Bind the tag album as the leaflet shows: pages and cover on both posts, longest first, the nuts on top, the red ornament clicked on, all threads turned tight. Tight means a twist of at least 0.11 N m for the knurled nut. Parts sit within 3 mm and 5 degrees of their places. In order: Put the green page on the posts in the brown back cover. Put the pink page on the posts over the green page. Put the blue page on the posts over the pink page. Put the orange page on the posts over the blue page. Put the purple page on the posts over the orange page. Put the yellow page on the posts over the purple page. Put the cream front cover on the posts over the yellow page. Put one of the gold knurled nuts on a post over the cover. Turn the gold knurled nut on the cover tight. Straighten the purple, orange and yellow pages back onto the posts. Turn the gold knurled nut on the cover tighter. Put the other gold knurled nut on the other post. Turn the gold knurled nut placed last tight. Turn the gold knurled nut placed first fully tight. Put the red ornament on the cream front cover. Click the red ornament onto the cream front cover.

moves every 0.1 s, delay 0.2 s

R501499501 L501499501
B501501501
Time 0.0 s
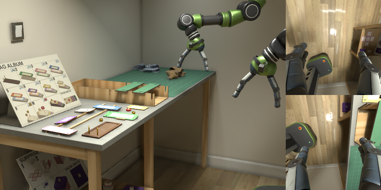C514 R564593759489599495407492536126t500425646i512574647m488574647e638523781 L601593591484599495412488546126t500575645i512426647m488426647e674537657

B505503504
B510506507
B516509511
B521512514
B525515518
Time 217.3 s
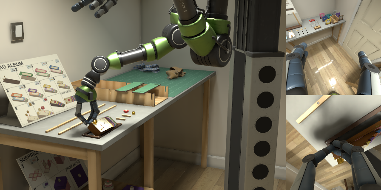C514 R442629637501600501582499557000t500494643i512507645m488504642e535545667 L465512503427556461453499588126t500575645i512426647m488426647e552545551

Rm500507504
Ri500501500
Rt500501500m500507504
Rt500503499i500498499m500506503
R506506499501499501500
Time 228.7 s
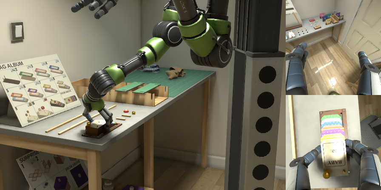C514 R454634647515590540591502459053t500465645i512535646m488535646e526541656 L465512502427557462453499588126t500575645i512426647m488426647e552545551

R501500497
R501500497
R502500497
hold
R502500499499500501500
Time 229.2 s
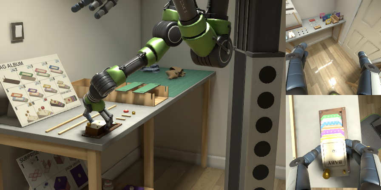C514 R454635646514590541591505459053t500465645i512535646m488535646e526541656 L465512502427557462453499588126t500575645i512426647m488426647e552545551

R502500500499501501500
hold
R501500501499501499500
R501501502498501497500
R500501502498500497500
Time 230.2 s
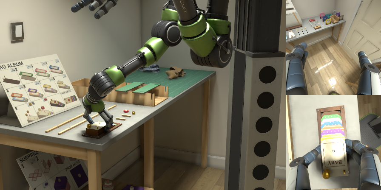C514 R454636646517591538591501458053t500465645i512535646m488535646e524541655 L465512502427557462453499588126t500575645i512426647m488426647e552545551

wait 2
Rt500507499i500494499m500494499
Rt500499500i500499500m500499500
Rt500498500i500501500m500502500
Rt500497500i500503500m500503500
Rt500497500i500504500m500504500
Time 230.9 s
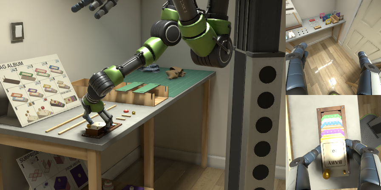C514 R454636646518591538591500458054t500465645i512536646m488536646e523540655 L465512502427557462453499588126t500575645i512426647m488426647e552545551

Rt500494500i500506500m500507500
Ri500504500m500507500
Rm500507500
hold
Rm500501500
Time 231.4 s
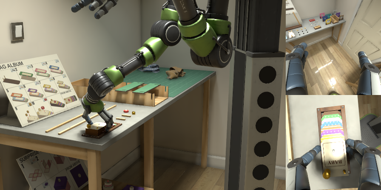C514 R454636646518591538591500458065t500459645i512541646m488541646e524540655 L465512502427557462453499588126t500575645i512426647m488426647e552545551

Rm500498500
hold
R501497501499500501500
R501492500498500502500
R501486500495500503500
R501479500492500504500
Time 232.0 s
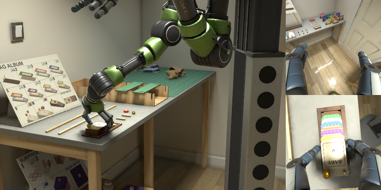C514 R454636646517591538591500458068t500457645i512541646m488543646e524541655 L465512502427557462453499588126t500575645i512426647m488426647e552545551

R501474501490500504500
R501470500489500505500
R501474500491500504500
R501483501494500503500
hold
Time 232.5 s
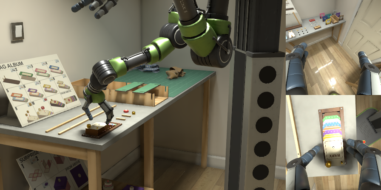C514 R454627645512596527591500458068t500457645i512541646m488543646e533544661 L465512502427556462453499588126t500575645i512426647m488426647e552545551

hold
hold
hold
hold
R500499500500504501500t500509500i500492500m500491500
R499500499499510502500t500512500i500488500m500488500
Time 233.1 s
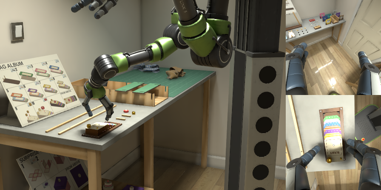C514 R454624645510597523591500458068t500457645i512541646m488543646e537545664 L465512502427557462453499588126t500575645i512426647m488426647e552545551

R497500497499519503500t500512500i500488500m500488500
R495500495498528505500t500512500i500488500m500488500
R492500494498537506500t500511500i500488500m500488500
R492501493498544507500t500511500i500488500m500488500
R491501492498548508500t500501500i500499500m500499500
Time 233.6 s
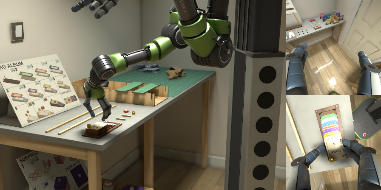C514 R453624644511597520582502443043t500470645i512530646m488530646e533544662 L465512502427556462453499588126t500575645i512426647m488426647e552545551

R491501492498550508500t500507498i500495499m500495499
R491501492498550508500t500502500i500497500m500497500
R491501493497551508500t500504500
R491501493497551508500t500502501i500497500m500496500
R491500493498550508500t500507498i500494498m500494498
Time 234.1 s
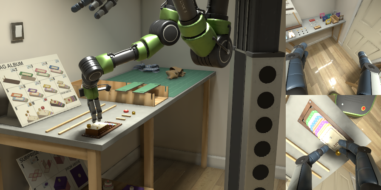C514 R449625641511599509531506405022t500481644i512520646m488520646e520540656 L465512502427557462453499588126t500575645i512426647m488426647e552545551

R492500493498546508500t500501500i500499500m500498500
R494500494498541507500t500506498i500495499m500495499
R496500495498532505500t500497501i500502501m500502501
R497500497499523503500t500504499i500497499m500497499
R498500499499514502500t500497502i500502501m500502501
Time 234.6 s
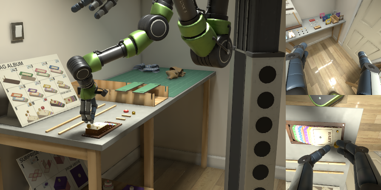C514 R445626637502600501466502406014t500485644i512515646m488515646e510535653 L465512502427557462453499588126t500575645i512426647m488426647e552545551

hold
hold
R501499501500501500500
Rt500499500
hold
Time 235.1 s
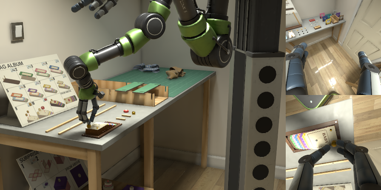C514 R444626636499600500447499415015t500483645i512516646m488516646e507533652 L465512502427557462453499588126t500575645i512426647m488426647e552545551

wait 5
R501502500
R501506500
R501509500
R501510501
R501509501
R501507501
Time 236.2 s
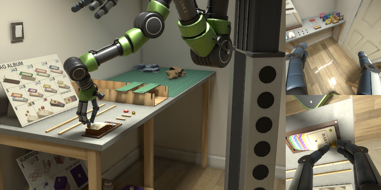C514 R444628636499600500447500415016t500483646i512516646m488516646e506532652 L465512502427556462453499588126t500575645i512426647m488426647e552545551

hold
hold
hold
hold
hold
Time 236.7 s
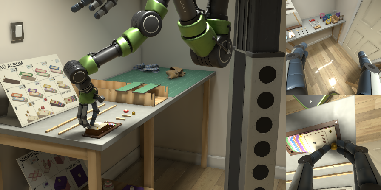C514 R444631636499600500447500415016t500483646i512516646m488516646e504531651 L465512502427557462453499588126t500575645i512426647m488426647e552545551

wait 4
Rt500503500i500497500m500497500
Rt500505500i500495500m500495500
R501500502t500505500
Rt500505500i500495500m500495500
Rt500501500i500499500m500499500
Rt500503499i500497499m500497499
R501500501t500505497i500495498m500496498
R501500501500504500500
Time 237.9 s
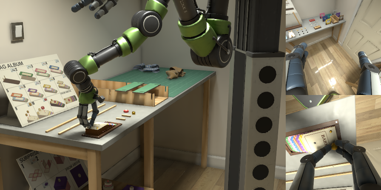C514 R444631636499600500447500415009t500487646i512512647m488513647e503531651 L465512502427556462453499588126t500575645i512426647m488426647e552545551

R501500501500509500500t500506498i500494498m500495498
R501499501500518500500i500495498
R501499501500526500500
R501499500499535500500
R501499500499543500500
R501500500499550500500
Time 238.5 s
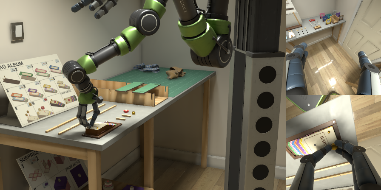C514 R444631636499600500434500425007t500487645i512511646m488512646e501529651 L465512502427556462453499588126t500575645i512426647m488426647e552545551

R502500500499554500500
R502500500499557500500
R501500500499558500500
R501500500499559500500
R501500500499559500500
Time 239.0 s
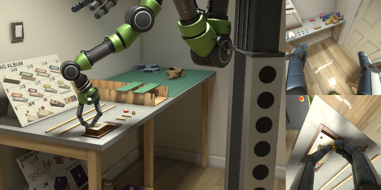C514 R444631636499600500402499482007t500487645i512511646m488511646e497527654 L465512502427556462453499588126t500575645i512426647m488426647e552545551

R501500500499559500500
R501500500499559500500
R500500500498559500500
R500500500498559500500
R500500501499559500500
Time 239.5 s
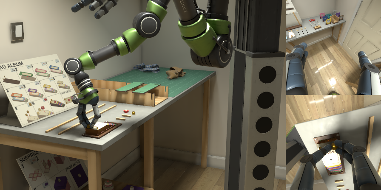C514 R444631635499600501419499558007t500487645i512511646m488511646e505533661 L465512502427557462453499588126t500575645i512426647m488426647e552545551

R500500501499559501500
R500500501499559501500
R500500501499559501500
R500500501499559501500
R500500501499559501500
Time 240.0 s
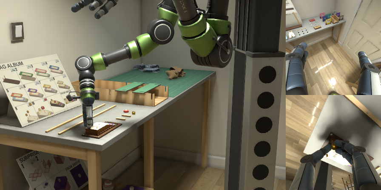C514 R444631635500600501486499599007t500487645i512511646m488511646e519540666 L465512502427557462453499588126t500575645i512426647m488426647e552545551

R501499501499557502500
R501499501500554502500
R501499501500548502500
R500500501500542502500
R500499501500533502500
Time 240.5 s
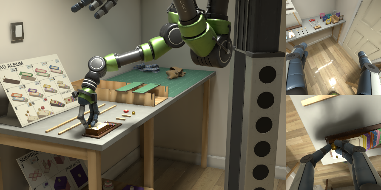C514 R444631635501600500561499579007t500487646i512511646m488511646e533544667 L465512502427557462453499588126t500575645i512426647m488426647e552545551

R500499501500524502500
R500499501500514501500
R500499501500507501500
hold
hold
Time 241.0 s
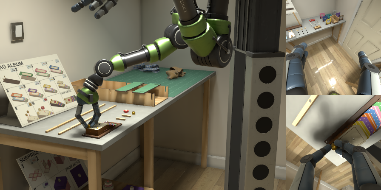C514 R444631635500600500589500546007t500487646i512511646m488511646e537545667 L465512502427556462453499588126t500575645i512426647m488426647e552545551

hold
hold
R501499501500497500500t500505498i500497499m500497499
R501498501500492500500t500502500i500499500m500499500
R501496501500480500500t500499500i500501500m500501500
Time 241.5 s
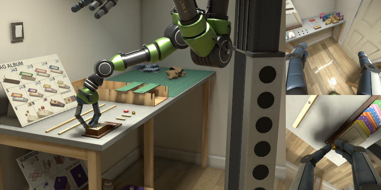C514 R443631635499600500590501544007t500487646i512511646m488511646e537545667 L465512502427557462453499588126t500575645i512426647m488426647e552545551

R502494500500468500500t500498500i500502500m500502500
R502492500500453500500t500497500i500503500m500504500
R502491500500441500500t500497500i500504500
R501493499499432500500i500503500
R500495499499427500500
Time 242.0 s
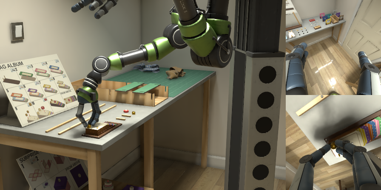C514 R444629636500600501567499574013t500484646i512513647m488514646e536545667 L465512502427556462453499588126t500575645i512426647m488426647e552545551

R500497499499424500500t500500499m500501500
R501497499499424500500i500501500
R501498500499424499500m500501500
R502498501499424499500
R502498501500424498500
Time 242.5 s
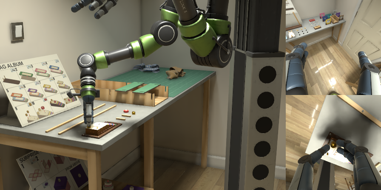C514 R444628635498600501474498597016t500483645i512516647m488516647e522541666 L465512502427557462453499588126t500575645i512426647m488426647e552545551

R503498501501424498500
R503498501501424498500
R503498502502424499500
R502498502502424499500
R502498503502424499500
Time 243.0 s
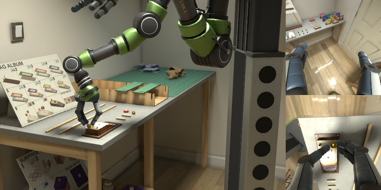C514 R444628635498600499404498526017t500483645i512516647m488516647e504533660 L465512502427557462453499588126t500575645i512426647m488426647e552545551

R501498503502424499500
R501498503502424500500
R501498502502424500500
R500498502502424501500
R500499502502424501500
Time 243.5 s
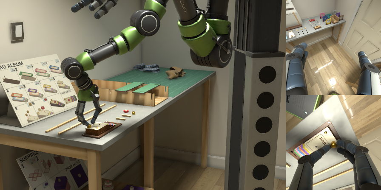C514 R444628636499600498429498430017t500483645i512516647m488516647e502530653 L465512502427557462453499588126t500575645i512426647m488426647e552545551

R500499502502424501500
R500499502502424501500
R500498501502423502500
R500499501502423502500
R500499501501424502500
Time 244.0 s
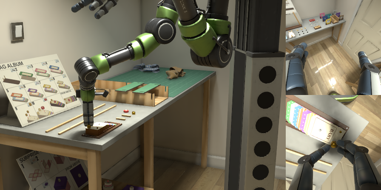C514 R444628636501600498524498403017t500483645i512516647m488516647e517538655 L465512502427557462453499588126t500575645i512426647m488426647e552545551

R499499500501427502500
R499500500500430503500
R499502500500436503500
R499504500499443503500
R498505500499456503500
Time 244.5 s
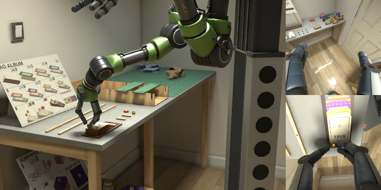C514 R444628636502600500595498469017t500483645i512516647m488516647e533544663 L465512502427556462453499588126t500575645i512426647m488426647e552545551

R498505501499470503500
R499504501499482502500
hold
hold
hold
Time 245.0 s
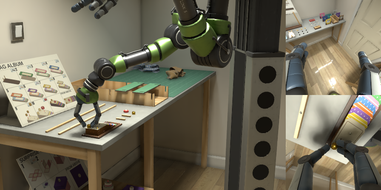C514 R443631636500600500598500518017t500483645i512516647m488516647e537545666 L465512502427557462453499588126t500575645i512426647m488426647e552545551

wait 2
Rt500504500i500495500m500495500
hold
Rt500504500i500495500m500495500
Rt500505500i500495500m500495500
Rt500499500i500495500m500500499
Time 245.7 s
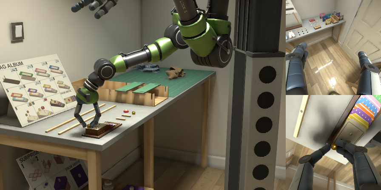C514 R443631636499600500598501520011t500485645i512514647m488514647e537545667 L465512502427556462453499588126t500575645i512426647m488426647e552545551

Rt500502499i500498499m500497499
Rt500505498i500496498m500495498
Ri500498498m500496499
R501500500500501500500t500505498i500498499
R501500500500505500500
R501500501500511500500
R501500501500520500500i500497499
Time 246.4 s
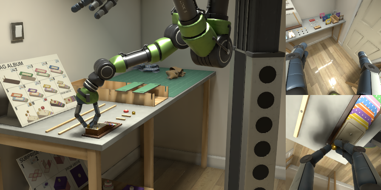C514 R443631635500600500598501520008t500487645i512511647m488512647e537545666 L465512502427557462453499588126t500575645i512426647m488426647e552545551

R501500501500530500500
R501500501500540500500m500496499
R501500502500548500500
R501499502500555501500t500505498i500497499m500496498
R500499502500559501500
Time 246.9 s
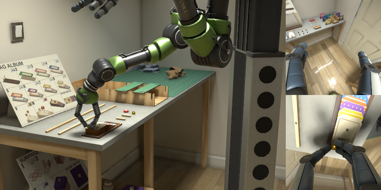C514 R444631636500600500599499485008t500487645i512511646m488512647e536544665 L465512502427556462453499588126t500575645i512426647m488426647e552545551

R500499502501562501500
R500499502501563501500
R501499501501563500500
R501499501500563500500
R501499501500563500500
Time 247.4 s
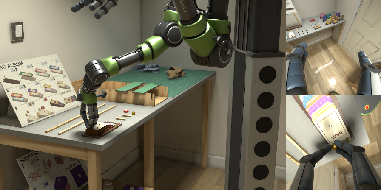C514 R444631636499600499556500417007t500487645i512510646m488512646e526542659 L465512502427556462453499588126t500575645i512426647m488426647e552545551

R501499501500563500500
R501499501500563499500
R502499501500563499500
R502499501499563499500
R502499500499563499500
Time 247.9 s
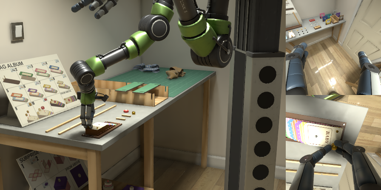C514 R444631636498600500474499403007t500487645i512510646m488512646e511535652 L465512502427556462453499588126t500575645i512426647m488426647e552545551

R502499500499563499500
R501499500499563499500
R501499500499564499500
R501499500498564500500
R501499500498564500500
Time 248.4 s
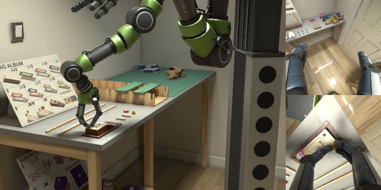C514 R444631636499600501410499457007t500487645i512510646m488512646e498527652 L465512502427556462453499588126t500575645i512426647m488426647e552545551

R501499500498564500500
R500499500498564500500
R500499500498564500500
R500499500498564500500
R500499500498564501500
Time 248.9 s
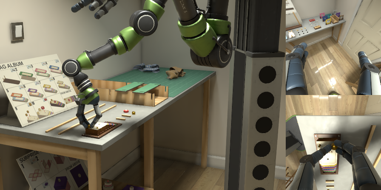C514 R444631635499600501409499541007t500487645i512510646m488512646e500530659 L465512502427557462453499588126t500575645i512426647m488426647e552545551

R500499500498564501500
R500499501498564501500
R500499501498564501500
R500499501498564501500
R500499501498564501500
